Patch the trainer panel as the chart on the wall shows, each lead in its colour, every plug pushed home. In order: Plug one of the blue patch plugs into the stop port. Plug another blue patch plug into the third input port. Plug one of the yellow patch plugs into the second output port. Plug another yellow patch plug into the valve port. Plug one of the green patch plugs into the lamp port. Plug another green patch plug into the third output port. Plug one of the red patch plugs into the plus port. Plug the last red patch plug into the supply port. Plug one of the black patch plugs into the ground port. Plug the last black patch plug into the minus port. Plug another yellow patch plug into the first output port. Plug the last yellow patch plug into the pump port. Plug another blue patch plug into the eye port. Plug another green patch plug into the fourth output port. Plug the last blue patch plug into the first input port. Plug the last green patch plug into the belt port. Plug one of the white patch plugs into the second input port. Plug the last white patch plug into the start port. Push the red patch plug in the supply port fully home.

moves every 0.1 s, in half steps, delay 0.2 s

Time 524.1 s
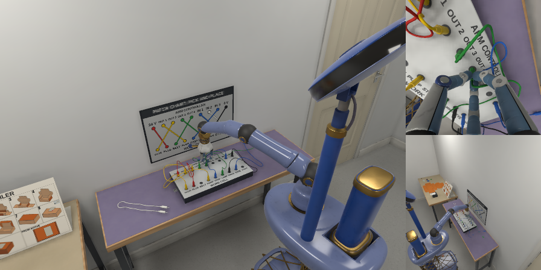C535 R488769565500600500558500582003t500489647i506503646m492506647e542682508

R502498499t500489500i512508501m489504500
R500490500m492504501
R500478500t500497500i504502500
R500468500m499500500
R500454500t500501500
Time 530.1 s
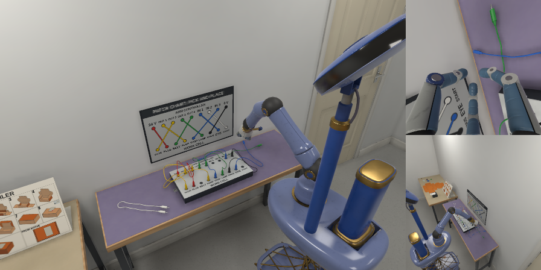C535 R555757612499576565460559430027t500479646i519510646m481510646e570651515

R506556526515466468500
R504562525512478479500
R503556519506490490500
R501542511
R500522504502500499500
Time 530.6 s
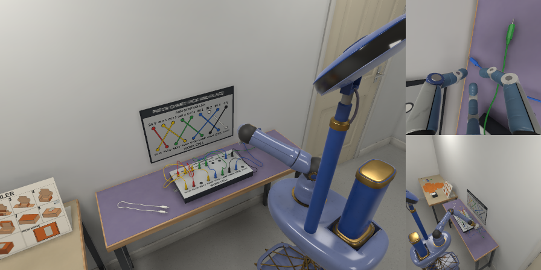C535 R558771617500571570498570429027t500479646i519510646m481510646e542681507

R501508502
hold
hold
hold
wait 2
R503498501
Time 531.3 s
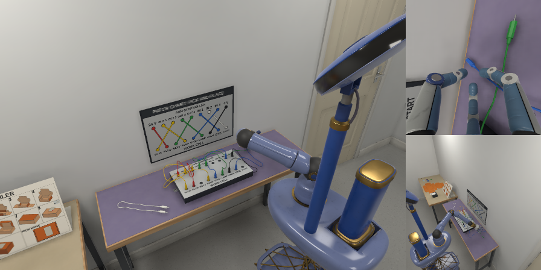C535 R558777618500570571500571430027t500479646i519510646m481510646e540689508

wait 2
R500500500
hold
R500502504
R500508527498502501500
R498516550496502500500
R497528557494502501500
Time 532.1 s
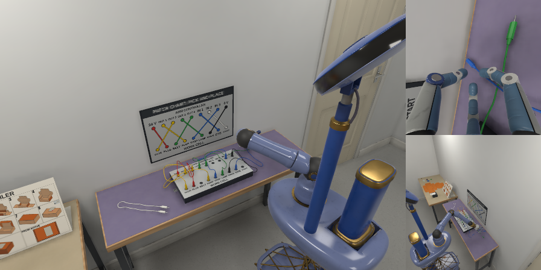C535 R558777619500570571500571430027t500479646i519510646m481510646e540689508

R499534547496504500500
R499532530
R497526517
R499516507
hold
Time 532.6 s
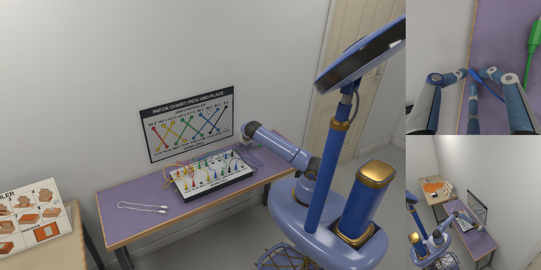C535 R558784630502573569498569427027t500479646i519510646m481510646e552688524

Ri500502501m500502501
hold
Ri500503501m500503501
Rm500503501
Rm500504501
Ri500504501
Rt500502500i498501501m502502501
R498504501t500508501i496499501m507498501
Rt500504500m504499500
Rt500505500i495499500m505499500
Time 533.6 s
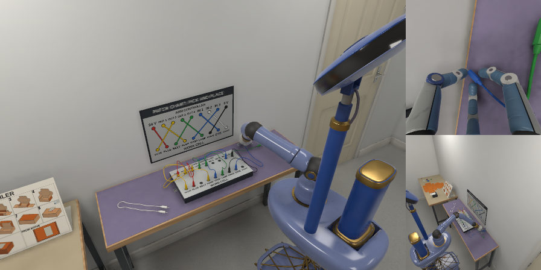C535 R558786631502572569498569428025t500479646i518509646m482509646e553690525

Rt500504500i495499500m505499500
R498502501t500502499i497500499m503500499
Rt500505498i493498497m506497497
Rt500504497i492497496m507497496
Rt500505498i492497496m508497496
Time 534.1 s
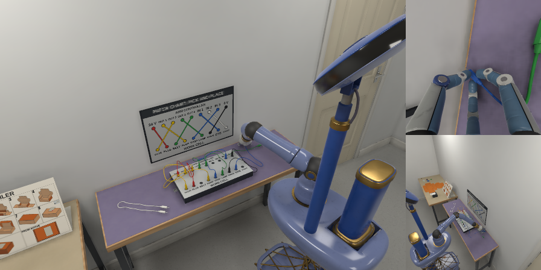C535 R557786631502573569498569428012t500487647i514506647m487506647e553690525

hold
hold
R500502500
hold
R500502500
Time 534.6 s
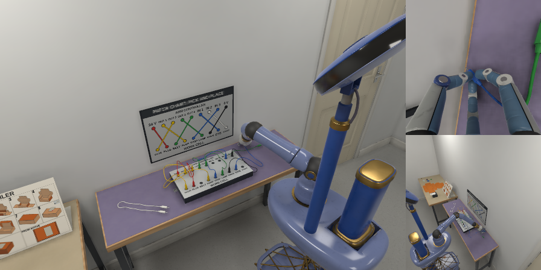C535 R557786631502573569498569427008t500490645i512505646m488505646e553690525

hold
Ri492498497
R500500500
R500494500
R500484500
R500470500t500501499m508498496
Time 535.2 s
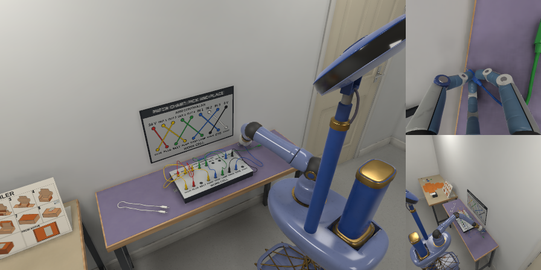C535 R557786631502572569498569428008t500490645i512505646m488505646e553690525

R502460499m509498496
R505450497498500501500e564422524
R502440499t500501500e592408532
R501450502i492499496e572436522
R502478499500500500500e531474509
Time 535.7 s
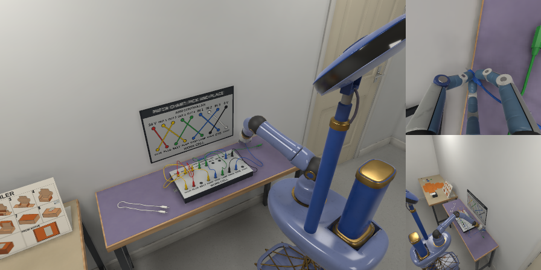C535 R557779631502573569498569427008t500490644i512505646m488505646e559679527

hold
hold
hold
R499462498m509499497
R496422497499502503500
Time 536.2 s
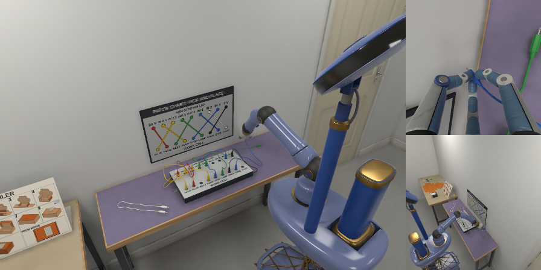C535 R557772631502573569498569427008t500490645i512506646m488505646e568671530

R493396490499510512500
R487394482498520523500m509498496
R475408472497530535500
R470428466496536540500
R462450461496540545500i491499497
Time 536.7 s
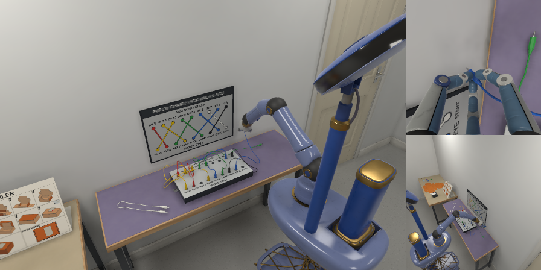C535 R556753629501573569487568428008t500491645i512506646m488506646e580657528

R461464457494540546500
R456474453493540544500
R456482453492540542500
R453486450493540544500
R451490446493542544500
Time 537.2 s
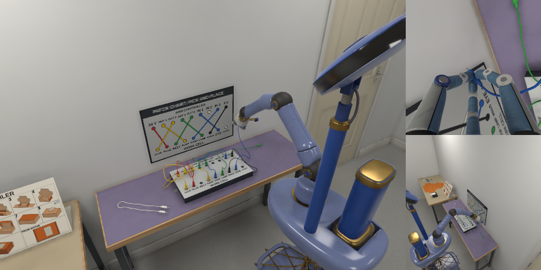C535 R546740619495575566440551438008t500491645i512506646m488506646e581647519

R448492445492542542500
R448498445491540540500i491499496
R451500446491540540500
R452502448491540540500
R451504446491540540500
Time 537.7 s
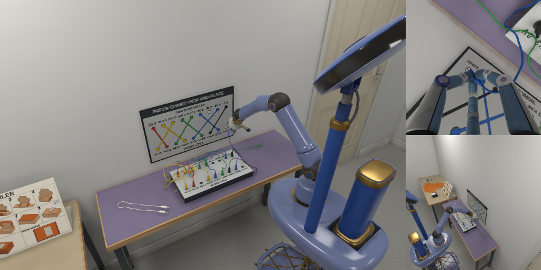C535 R533738605490577564408517465008t500491645i512506646m488506646e575643509

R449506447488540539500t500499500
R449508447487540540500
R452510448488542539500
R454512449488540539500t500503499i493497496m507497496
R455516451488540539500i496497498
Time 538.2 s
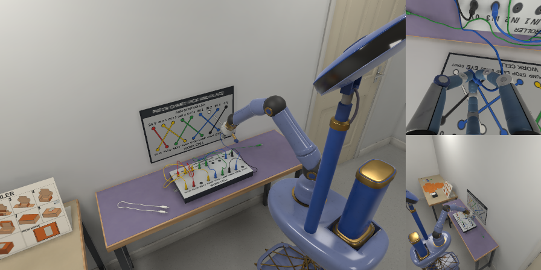C535 R520739591485578561402480502009t500490645i512506646m488506646e568642500

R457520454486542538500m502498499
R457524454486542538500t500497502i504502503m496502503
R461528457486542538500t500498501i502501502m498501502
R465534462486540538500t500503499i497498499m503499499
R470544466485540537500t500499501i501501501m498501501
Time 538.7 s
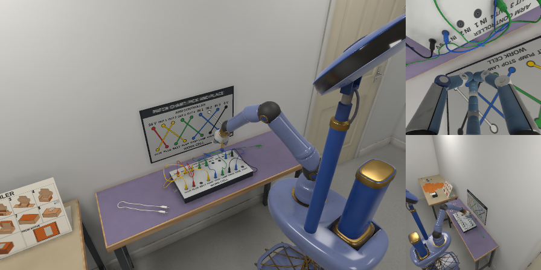C535 R508744578480579558423450541001t500491645i508504644m493504644e560645490

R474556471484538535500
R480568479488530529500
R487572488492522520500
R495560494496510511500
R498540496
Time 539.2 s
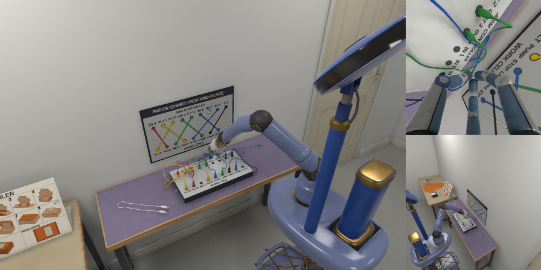C535 R500757569475579556461439569006t500489646i510506646m490505646e550652486

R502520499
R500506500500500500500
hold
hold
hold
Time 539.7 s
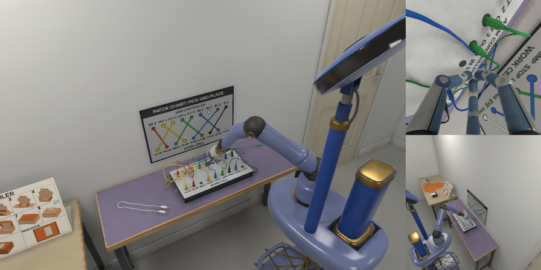C535 R499767569474579556467439572007t500489647i510506646m490506646e545658486

R503462501t500494500i505503500m495503500
R508424503499500498500t500490500i509505500m492505500
R524394508493498495500
R545390518485498492500m495503501
R576408531479496488500
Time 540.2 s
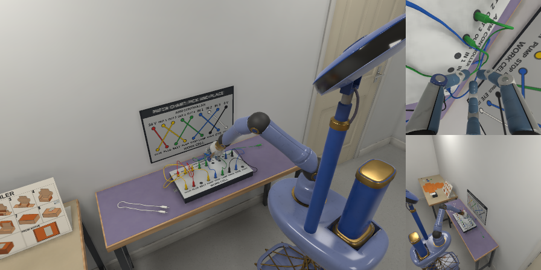C535 R500756569475579555466439572019t500482647i515509646m485509646e549653485

R602434538474494484500
R616458545473494482500
R623476548472494485500
R627490548472492485500
R630494549472492485500
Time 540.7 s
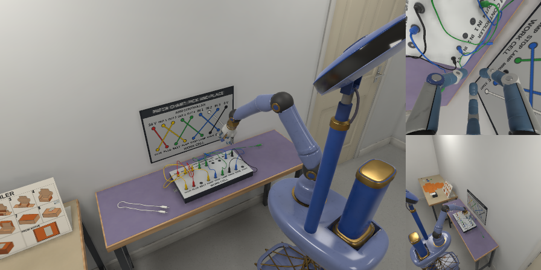C535 R524738577483591538457459580027t500479647i519511646m482511647e575637499

R629500547470494486500
R623504545470494486500
R607508540472492485500
R586512533476494488500
R559518524481496489500
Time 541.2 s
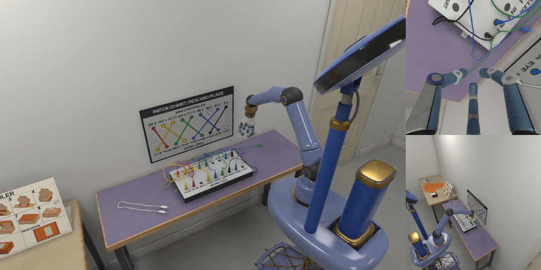C535 R557737589493599513448485584027t500479647i519511646m482511647e590639512

R537520515485496492500
R519514506
hold
hold
hold
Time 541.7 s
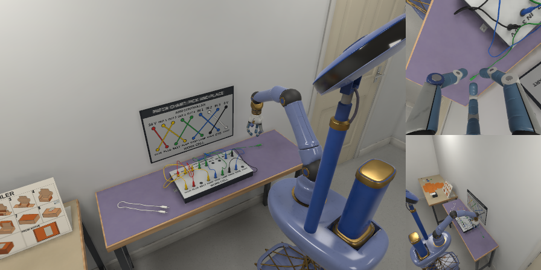C535 R568741593500600500444500583027t500479647i519511646m482511647e592646523

hold
R493512504500522500500
R485522510499544503500
R481526512499558503500
R481518512499562503500
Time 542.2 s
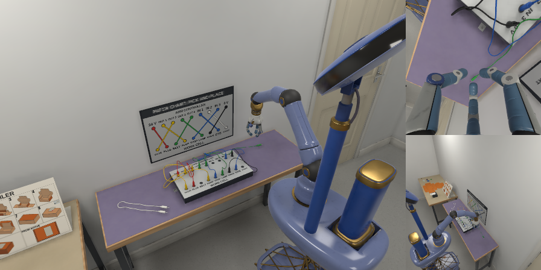C535 R567743594500600500453500588027t500479647i519511646m482511647e592647523

R481514512497562504500
R481510512497560504500
R483510511496560502500
R481508512498562501500
R481510512498562501500
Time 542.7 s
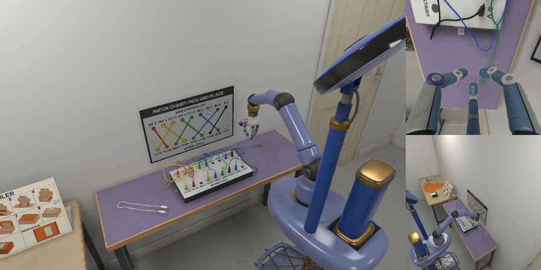C535 R562747597497600498506502600027t500479647i519511646m482511647e586652526

R483514511496560502500
R485520510496560502500
R485528510496560502500
R487542509496560502500
R488560508496560502500
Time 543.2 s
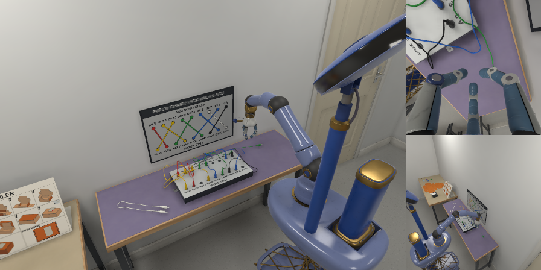C535 R558751600495600497559506581027t500479647i519511646m482511647e581658529

R490590507496556502500
R493612504496548502500
R496610502498530501500
R498590501500514500500
R498566501
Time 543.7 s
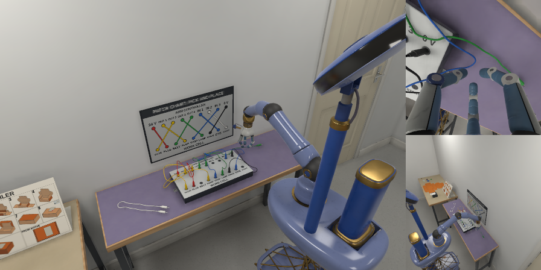C535 R555773601492600495590509543027t500479647i519511646m482511647e576670534

R500544500
R500522500
hold
R500500500
hold
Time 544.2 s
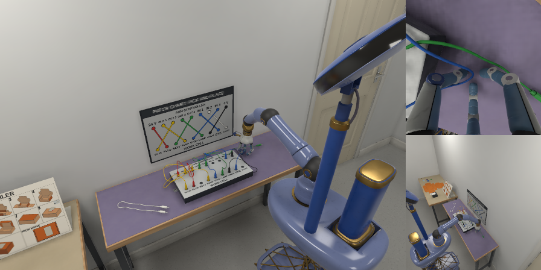C535 R555786602492600496591509540027t500479647i519511646m482511647e575679538

hold
R499498498t500503500i498499500m503498500
R496498497t500505500i496498500m505497500
Rt500505500
Rt500505500i496498500m505497500
Rt500505500i496498500m505497500
Rt500505500i496498500m505497500
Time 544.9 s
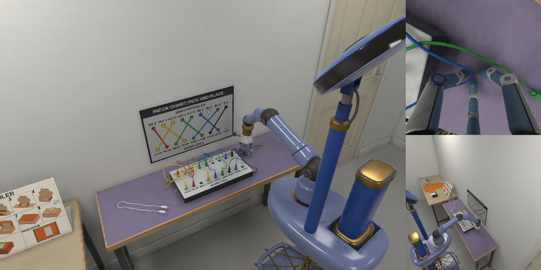C535 R554786601492600496591509541019t500483647i516509646m485508647e574679537

Rt500505500i496497500m505497499
Rt500505500i496497500m505497499
Rt500505500i496497500m505497500
R500498500t500505500i496498500m504498500
R500488500t500505500i496498500m505497500
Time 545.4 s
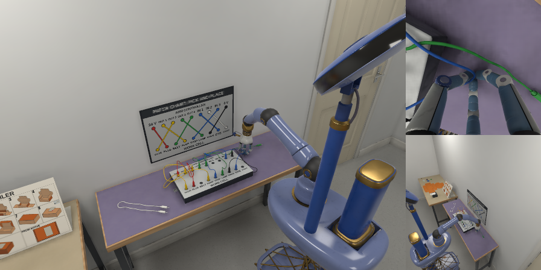C535 R554786601492600496591509541005t500490647i511506647m492504646e574679537

R499472503t500506499i495497500m506496499
R496452504t500507499i495497500
R491436504i494496499m506496498
R487420506i492495498
R487410509500500500500t500508496i491495495m510493494
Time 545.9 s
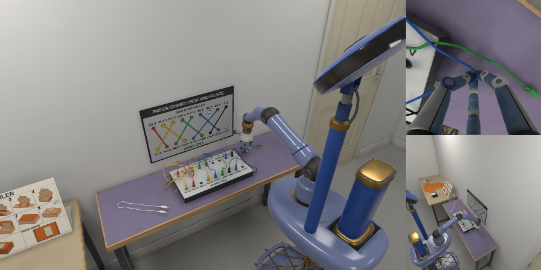C535 R554780602492600496591509541000t500493649i508505648m494504649e575676536

R487404509t500511494i487493492m514491491
R488404508t500514492i484491489m517489489
R489406510
R491408509
R495410507
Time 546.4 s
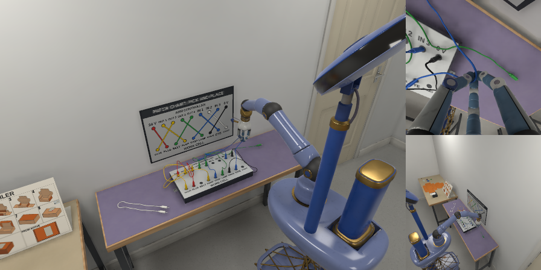C535 R550757604492600497591509541000t500495649i506504649m495504649e575667532

R497416504
R502422504
R506428504
R511432504
R513436504
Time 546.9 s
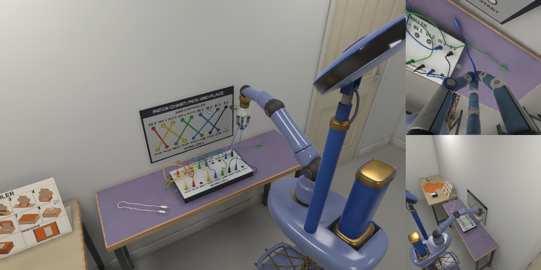C535 R549734605492600497591509541000t500495648i506504649m495504649e578662530

R521442503
R530448503
R539454503
R548462503i485494491
R558470504
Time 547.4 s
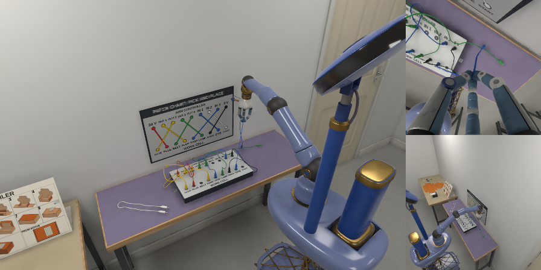C535 R552720604492600496591509541000t500491650i506501648m495501649e580659529

R564474504t500522489
R569480504
R571486503
R568490506
R562492507
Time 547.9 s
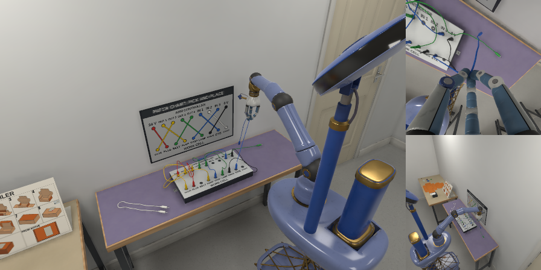C535 R563717602492600495591509541003t500483653i506497647m495497648e585652525

R552494510
R545492509
R535490512t500530487
hold
hold
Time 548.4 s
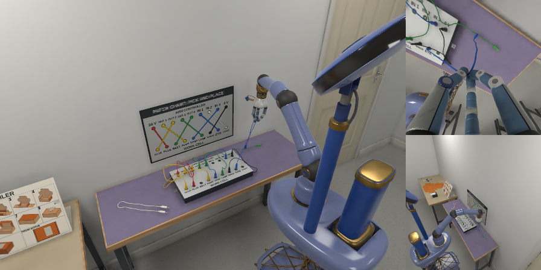C535 R574719600492600496591509541005t500481654i506497647m495497648e589648523

hold
hold
hold
hold
hold
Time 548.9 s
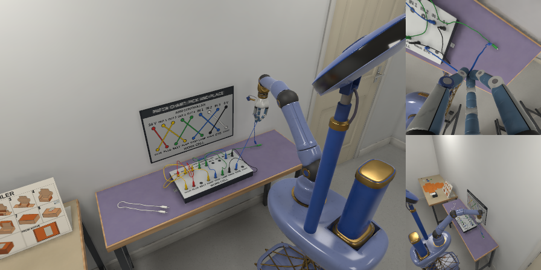C535 R575719600492600496591509541005t500481654i506497647m495497648e590648523

hold
hold
hold
hold
hold
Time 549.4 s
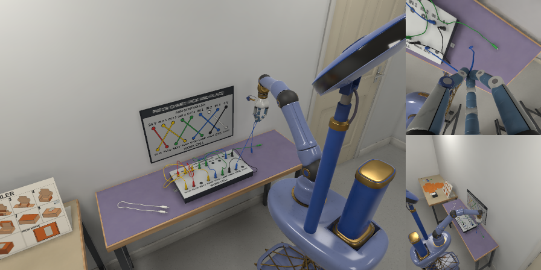C535 R575719600492600496591509541005t500481653i506497647m495497648e590648523

hold
hold
hold
hold
hold
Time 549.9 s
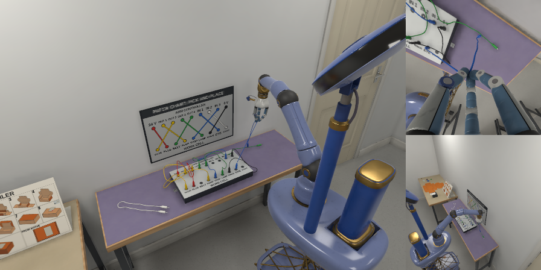C535 R575719600492600496591509541005t500482653i506497647m495497648e590648523

hold
hold
hold
hold
hold
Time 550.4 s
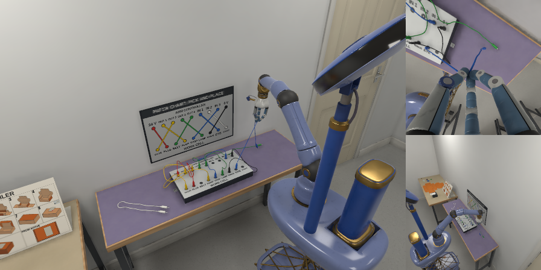C535 R575719600492600496591509541004t500482653i506497647m495497648e590648523

hold
hold
hold
hold
hold
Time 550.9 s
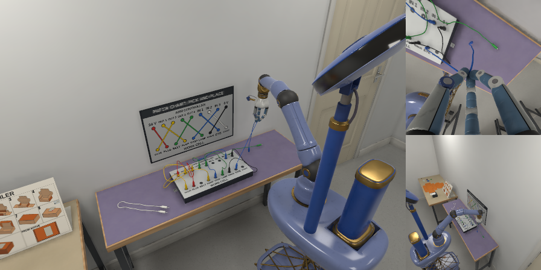C535 R575719600492600496591509541004t500482653i506497647m495497648e590648523

hold
hold
hold
hold
hold
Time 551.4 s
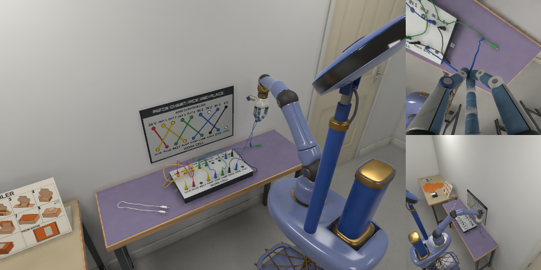C535 R575719600492600496591509541004t500482653i506497647m495497648e590648523

hold
hold
hold
R512504505
R512522501
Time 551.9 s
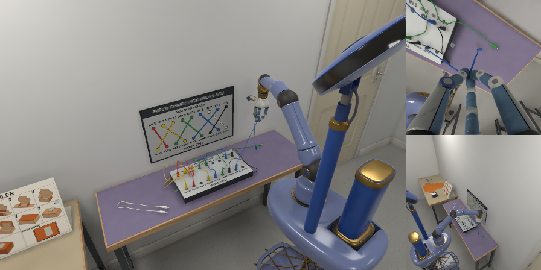C535 R575719600492600496591509541004t500482653i506497647m495497648e590648523

R512538496
R510552493
R508562489
R510568484
R512568474
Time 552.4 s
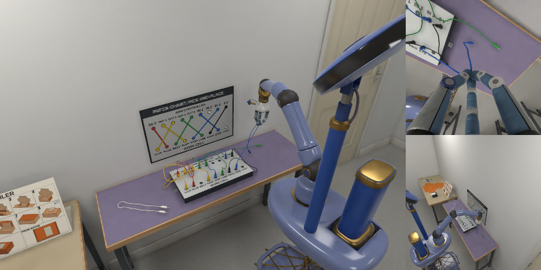C535 R576727599492600496591509541000t500488652i505499647m495499648e589647523

R515566463
R518564451
R521564443
R523566435
R526566431
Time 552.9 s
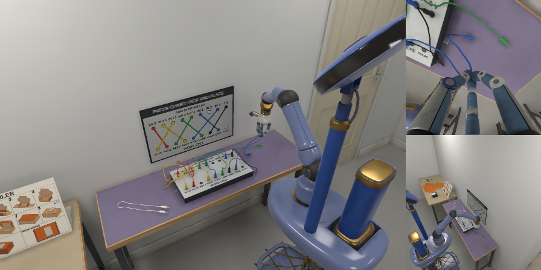C535 R580745592492600496591509541000t500489651i505500647m495499648e589646521

R526568427
R523570426
R521568429
R519564435
R516558443
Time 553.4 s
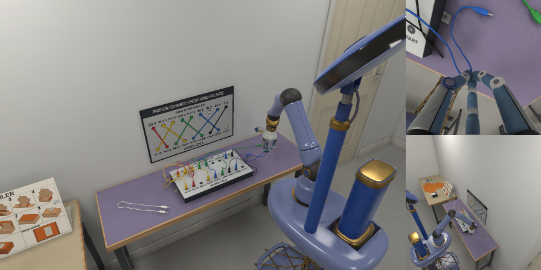C535 R586763573492600497591509541000t500490651i505501647m495500648e591643518

R516552452
R511542463
R506530472
R504516485
hold
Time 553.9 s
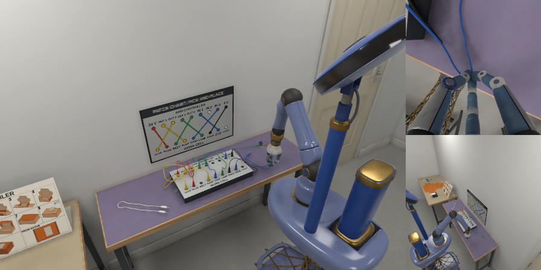C535 R590778559492600497591509541000t500490651i505501647m495500648e593645522

hold
hold
R498478514
R498454528
R496428538
